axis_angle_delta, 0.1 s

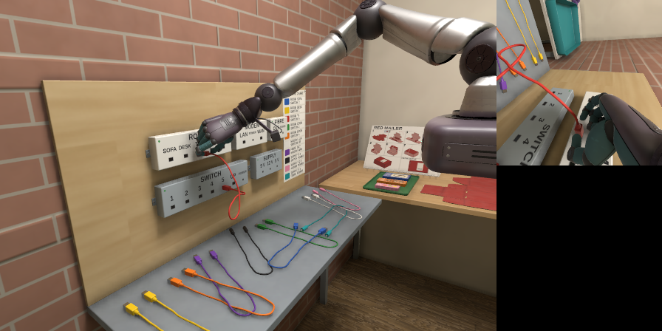R 675 175 1119, 74 2 -67, -3 100 1, 14, tips 18 26 106, 17 68 108, 7 43 70, -10 41 62, -22 40 56. Base. Camera 79 723 1278, 61 -76 -24, -78 -62 -4

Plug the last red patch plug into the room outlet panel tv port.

position: -1.3 0.0 -0.1; rotation: -0.11 -0.31 -0.94 1.4; gripper: 1.4; thumb: 0.0 0.0 0.0; index: 0.0 -0.1 0.0; middle: 0.0 0.1 0.3; ring: 0.0 0.0 0.1; little: 0.0 0.0 0.2
base: 0.0 0.0 0.0
